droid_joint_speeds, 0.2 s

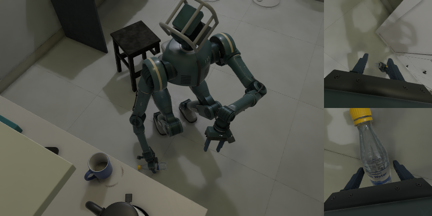R joints 5 26 -50 34 -107 21 96, 242 -330 39, 12 14 -98, -92 39 -6, 83. L joints 82 2 -67 81 -111 86 -126, 505 -120 679, 27 -35 -90, -37 -90 24, 55. Torso joints 24. Camera 840 -540 1787, -49 23 -84, 44 90 -1

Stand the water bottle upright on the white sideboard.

[0.05, -0.10, 0.08, -0.22, 0.23, 0.00, -0.35, 0.27, 0.00, 0.00, 0.00, 0.00, 0.00, 0.00, 0.00, 0.50, 0.000]
